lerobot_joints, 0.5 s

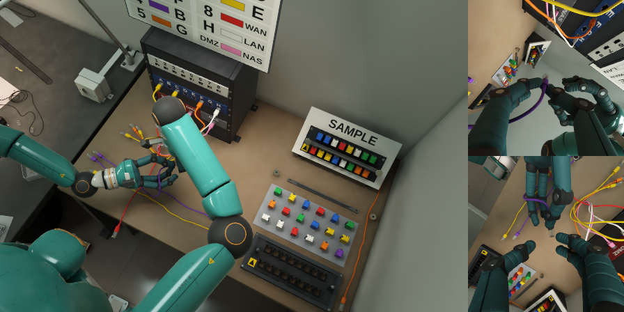R joints 86 38 -57 83 83 -102 17, 508 -83 211, 0 -1 -100, 73 69 -1, 31, tips 0 -25 145, 12 23 147, -12 23 147. L joints 69 44 -92 110 -52 -45 -28, 491 -57 168, 68 -74 -2, 38 33 86, 10, tips 0 5 145, 12 -13 144, -12 -32 147. Torso joints 481. Base. Camera 161 -394 1171, 40 17 -90, 46 -89 3
{"right_j1.pos": 86.3, "right_j2.pos": 37.6, "right_j3.pos": -56.8, "right_j4.pos": 82.9, "right_j5.pos": 82.9, "right_j6.pos": -102.3, "right_j7.pos": 17.5, "right_grip.pos": 25, "right_thumb_x.pos": 0.0, "right_thumb_y.pos": -25.1, "right_thumb_z.pos": 145.3, "right_index_x.pos": 11.5, "right_index_y.pos": 23.2, "right_index_z.pos": 146.7, "right_middle_x.pos": -11.5, "right_middle_y.pos": 23.3, "right_middle_z.pos": 146.8, "left_j1.pos": 69.4, "left_j2.pos": 43.8, "left_j3.pos": -92.5, "left_j4.pos": 110.2, "left_j5.pos": -51.6, "left_j6.pos": -44.6, "left_j7.pos": -28.4, "left_grip.pos": 8, "left_thumb_x.pos": 0.0, "left_thumb_y.pos": 4.9, "left_thumb_z.pos": 144.9, "left_index_x.pos": 11.5, "left_index_y.pos": -13.0, "left_index_z.pos": 144.0, "left_middle_x.pos": -11.5, "left_middle_y.pos": -32.3, "left_middle_z.pos": 146.5, "t1.pos": 481.0, "forward.pos": 0.0, "left.pos": 0.0, "turn_left.pos": 0.0}

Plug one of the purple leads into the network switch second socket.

{"right_j1.pos": 74.7, "right_j2.pos": 51.9, "right_j3.pos": -55.7, "right_j4.pos": 96.4, "right_j5.pos": 81.8, "right_j6.pos": -97.5, "right_j7.pos": 34.4, "right_grip.pos": 25, "right_thumb_x.pos": 0.0, "right_thumb_y.pos": -25.0, "right_thumb_z.pos": 145.3, "right_index_x.pos": 11.5, "right_index_y.pos": 23.7, "right_index_z.pos": 146.5, "right_middle_x.pos": -11.5, "right_middle_y.pos": 23.4, "right_middle_z.pos": 146.8, "left_j1.pos": 73.9, "left_j2.pos": 51.1, "left_j3.pos": -92.5, "left_j4.pos": 115.8, "left_j5.pos": -34.4, "left_j6.pos": -51.2, "left_j7.pos": -33.1, "left_grip.pos": 0, "left_thumb_x.pos": 0.0, "left_thumb_y.pos": -13.9, "left_thumb_z.pos": 134.8, "left_index_x.pos": 11.5, "left_index_y.pos": 11.9, "left_index_z.pos": 130.8, "left_middle_x.pos": -11.5, "left_middle_y.pos": -33.1, "left_middle_z.pos": 146.1, "t1.pos": 481.1, "forward.pos": -0.2, "left.pos": 0.0, "turn_left.pos": 0.0}
